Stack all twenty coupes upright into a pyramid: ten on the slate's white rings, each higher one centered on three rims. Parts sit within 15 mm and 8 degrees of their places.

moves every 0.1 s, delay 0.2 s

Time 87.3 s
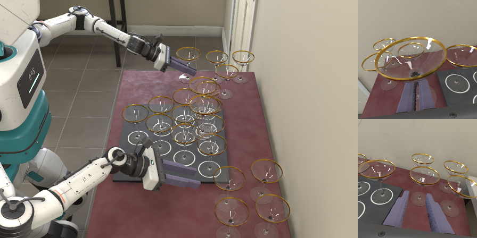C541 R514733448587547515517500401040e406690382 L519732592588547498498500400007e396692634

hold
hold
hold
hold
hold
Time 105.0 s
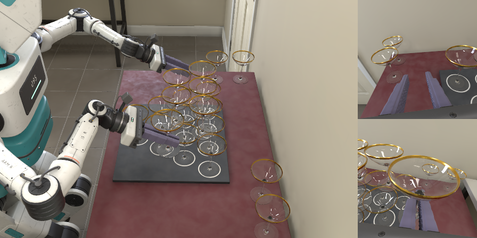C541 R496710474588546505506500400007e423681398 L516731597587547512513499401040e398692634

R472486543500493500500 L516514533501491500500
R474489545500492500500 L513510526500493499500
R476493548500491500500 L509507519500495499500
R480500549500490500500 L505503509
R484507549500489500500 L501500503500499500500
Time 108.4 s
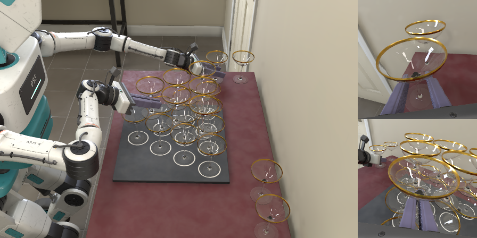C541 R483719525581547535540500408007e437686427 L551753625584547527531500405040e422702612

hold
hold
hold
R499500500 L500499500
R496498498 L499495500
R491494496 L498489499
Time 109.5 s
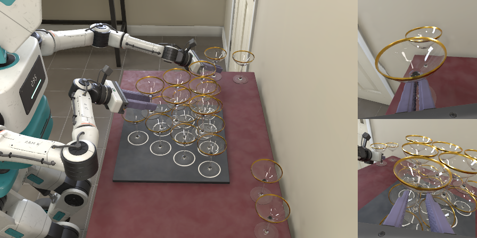C541 R475714522581547535540500408040e436683424 L547745622584547526529500404007e416698620

R499501466500505500500 L476465470500507500500
R509507459500506500500 L478463468500507500500
R516510455500507500500 L480462467500507501500
R522512452500507500500 L482461466500507501500
R525513453500507500500 L482462466500507500500
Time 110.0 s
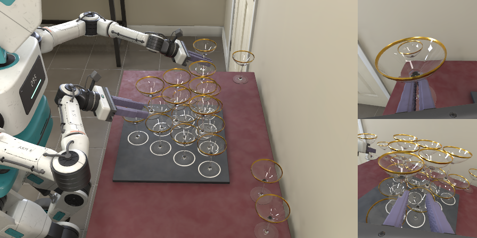C541 R473714503584547528532500405040e430684408 L534727608587547516518500402007e407690629

R527515453500507501500 L482462466499507500500
R528514454500507500500 L482462465499507500500
R529514455499507500500 L482462465500508500500
R530515455499508500500 L482463465500508500500
R530515455500508500500 L482463465500507500500
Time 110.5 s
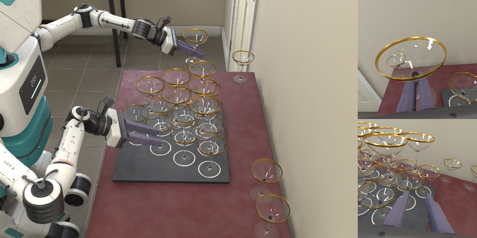C541 R487721478587547517519500402040e417687390 L523706589588547505505500400007e404684631

R529514455500507500500 L482463464500507500500e505485497
R529514455500507500500 L482463465500508500500
R529514457500507500500 L482462466500508500500
R527514460500506500500 L483463465500507500500
R524512464500506499500 L483464466500507500500
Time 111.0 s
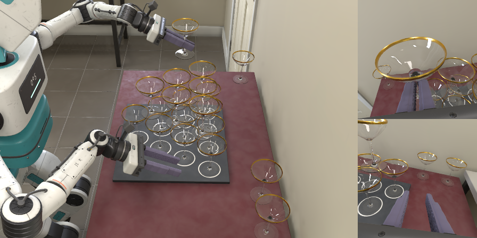C541 R503730453588548505506500400040e408689383 L513686570588547492491500400007e407677629

R518509472500505499500 L483467468500507500500
R512506481500503500500 L485470473500506500500
R507502490 L489477479500505500500
R502501497500501500500 L493483485499503500500
R500500500 L497491492
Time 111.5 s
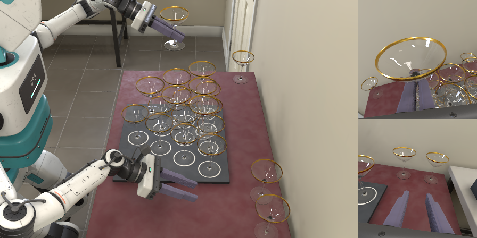C541 R513735437588547498497500400040e406690382 L503668554586547482479501402007e413670624

L499497498500501500500
hold
hold
B501500500
B509500500
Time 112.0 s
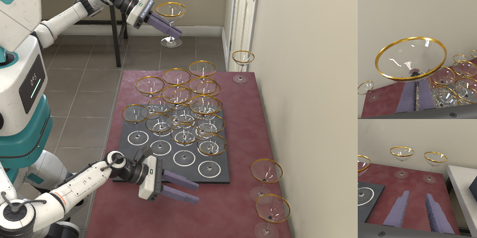C541 R513735437588547497497500400040e407690382 L502665551586547479476500403007e414669623

B524500500
B539500499
B549500499
B549500499
B542500499
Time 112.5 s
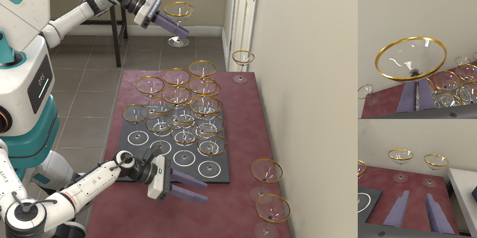C541 R525735436588547497497500400040e421690381 L514665550586547479476500403007e429669623

B529500500
hold
hold
hold
hold
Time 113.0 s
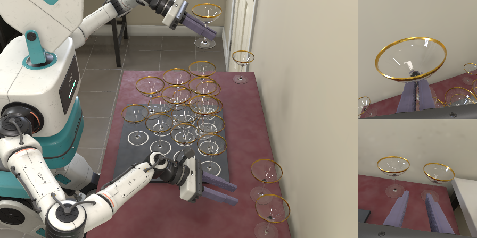C541 R542735436588547497497500400040e434690381 L531665550586547479476500403007e442669622

hold
hold
hold
R503502495500501500500 L498503495500502500500
R506504488500502500500 L495507490500504500500
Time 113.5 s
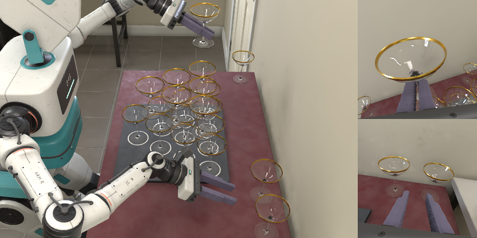C541 R541735436588547497497500400040e434690381 L530665550586547479476500403007e442669622

R509506480500504500500 L492513482500506500500
R512508475500505500500 L489518475500508500500
R512508476500504500500 L487521471500510500500
R510507481500503500500 L486522470499511500500
R505503489500502500500 L488519475499509500500
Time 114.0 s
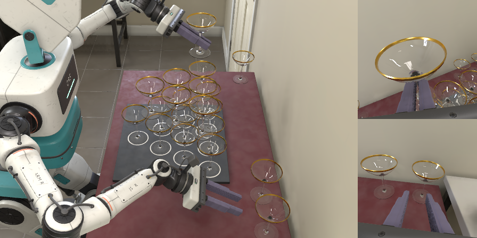C541 R546738425588547491490500400040e433691380 L525673539583547469464501407007e442672623

L492513482500507500500
L495506490
hold
hold
hold
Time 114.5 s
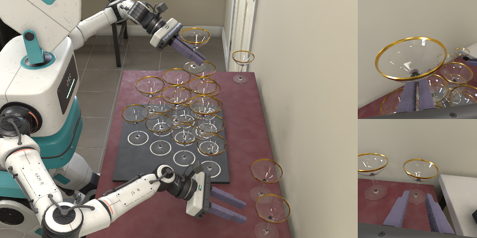C541 R547739422588547490488500401040e433691380 L521679531579547460455500411007e442675623

hold
hold
R500500501
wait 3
R514508498500501499500 L500504500
R529517496 L500509500
R540523496 L501513500
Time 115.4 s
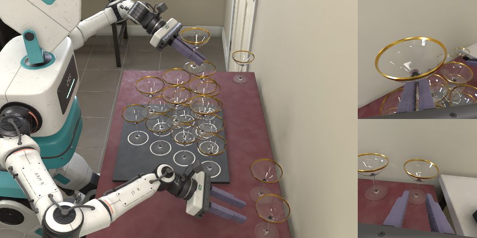C541 R548739423588547490488500401040e435692382 L521679531579547460455500411007e442675623

R544523495 L500514500
R540521495 L499513500
R532517497 L499511500
R521512498 L500507500
R512507499 L500504500
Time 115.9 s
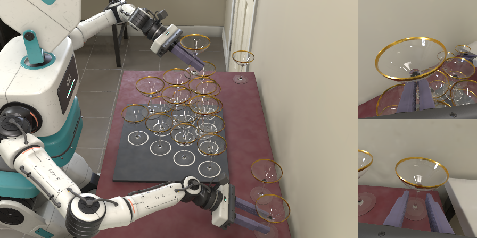C541 R569751420588547489487500401040e447698395 L521686531579547460455500411007e441678624

hold
R501500500
hold
R500500500500500500460 L500501500500500500533
R500500500
hold
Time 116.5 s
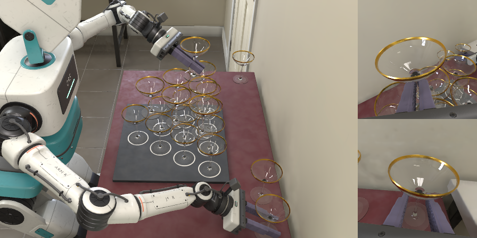C541 R573753419588547489488500401040e449699398 L521687531579547460455500411007e441679624

hold
hold
hold
R500497500 L498498501
R499492500 L493496503
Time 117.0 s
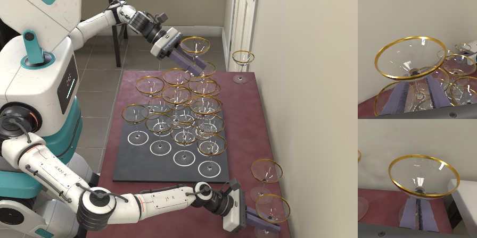C541 R573754419588547489488500401007e449699398 L521687531579547460455500411040e441679624

R497484502500499500500 L487492507
R494478505 L481488510
R489472509500498500500 L478486515
R484467514500497500500 L477488521500499501500
R478464518500496500500 L483492529500497500500
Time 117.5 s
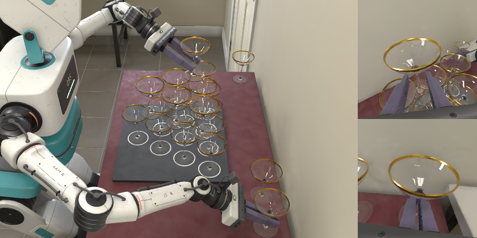C541 R571744421588547491489500401007e447694394 L513683536579547460455500411040e435677629

R474463521500494500500 L492499537500494500500
R472463523500494500500e487480484 L503505543500492500500
R471463525500494500500e489479487 L513511548501490500500
R470464526500494500500 L521516550500488501500
R470465526500493501500 L527520548500486501500
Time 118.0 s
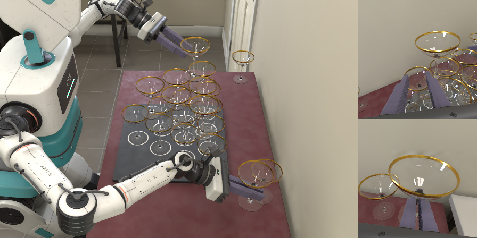C541 R557724433589546499499500400007e440684385 L512683556583546470466500406040e418678637

R472463527500493500500 L529523544500486500500
R472463528500494500500 L529528541500487500500
R472464528500494500500 L528531539500487500500
R472463529500493500500 L527533537501488499500
R473464530500493500500 L526535535501488499500
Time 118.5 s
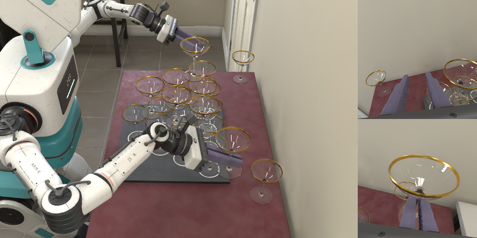C541 R541705448588546509511500401007e436676382 L527697580588547491490500400040e416681637

R474464531500494500500 L525537534500488500500e510505497
R476466533500494501500 L524537534500489500500e512506495
R477468536500493501500 L523537533500489500500
R478472541500493500500 L523540533500489500500
R480478545500494500500 L523540532500490499500
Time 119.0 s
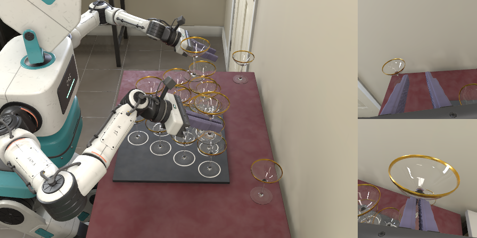C541 R527686466586547520523500403007e438666385 L541717599587547510512500401040e421686635

R483484548501494500500e518483525 L522537530500490500500
R486491551501494500500e520485530 L520533527500491500500
R489495549500494500500e520489530 L517527522500493500500
R491499545500494500500e518494529 L513521517500495500500
R493501538500495499500e514495525 L508512510500497499500
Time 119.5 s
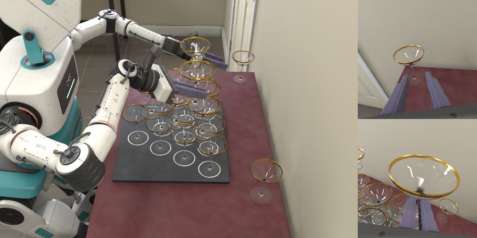C541 R519679492583547530534500406007e449658399 L553736614585547525528500404040e429693630

R495502528500497499500
R497501517501498500500
R499500507 L500499500
hold
hold
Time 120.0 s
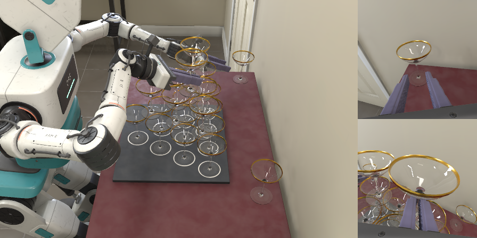C541 R517679505581547534539500408007e454656408 L555739617584547527531500405040e431695629

hold
R502504505 L513507505500499501500
R505509510 L527515510
R507513512 L537522513
R506513511 L541523514
R504511508 L538520513
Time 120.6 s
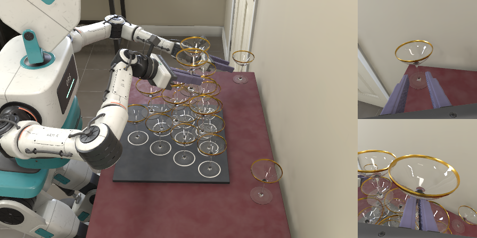C541 R518682508581547534539500408007e456658411 L563744620583548528531500405040e438698623

R502510505 L530517510
R501507502 L520512507
R500504500 L512506504
hold
hold
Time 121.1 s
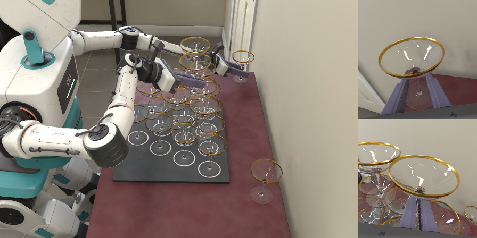C541 R520687511581547534539500408007e457660413 L579753625583548528531500405040e451702610

R500500500
R500500500499500500533 L500501500500500500460
hold
hold
hold
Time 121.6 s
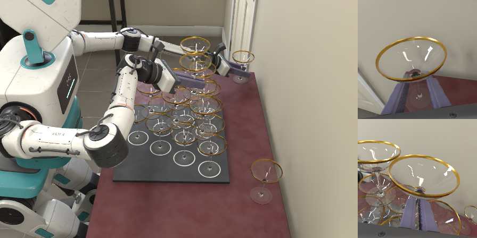C541 R520687511581547534539499408019e457660414 L580753625584547528531500405040e451702609

hold
hold
L500499500
R496498498 L499494500
R491495496 L498488499
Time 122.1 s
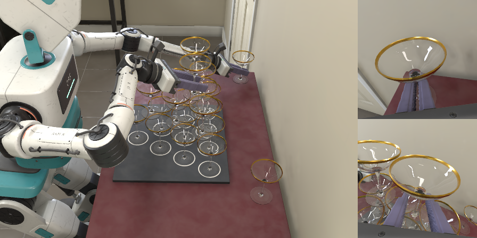C541 R520687511581547534539499408040e457660414 L580753625584547528531500405007e451702609

R485491493 L494479496
R481489490 L489473493500501500500
R477488486 L483466489500502500500
R477489481 L476463485500502500500
R483495474 L471462481500503500500
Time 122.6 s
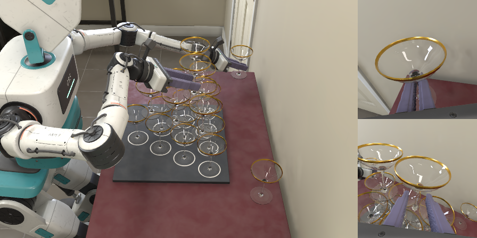C541 R511683507582547534539499408040e454657409 L575741623584547527530500405007e446697618

R490502469500501500500 L468462479500503500500
R497509462500502500500 L466462478500503500500
R504515457500502500500 L465463477500504500500
R511520455500502501500 L465464476500504501500
R515523457500503501500 L465465475500504501500
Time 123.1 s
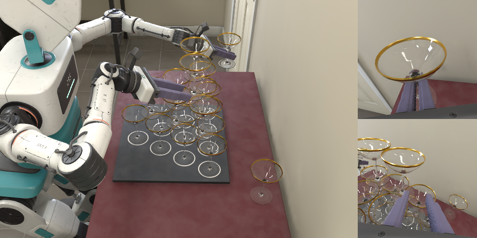C541 R507685489582546533537499407040e444661392 L557721612586547522525501403007e432688630

R519528462 L464466474499504500500
R522531467500502500500 L464467474499505500500
R525534472500502500500 L464468473500506500500
R527536476500502500500 L464468472500506501500
R529537479 L464469471500506501500
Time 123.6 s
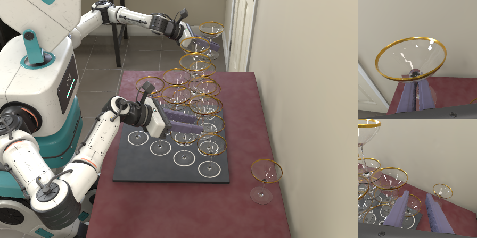C541 R517700469583547530534500406040e432674379 L537703598587547514516500401007e421682636

R529537482500501500500e499513499 L464470469500508500500
R529538483 L464471468500509500500
R530537484500501499500 L464472467500510500500
R531537483 L464473464499512501500
R531536484500501500500 L465475462499513501500
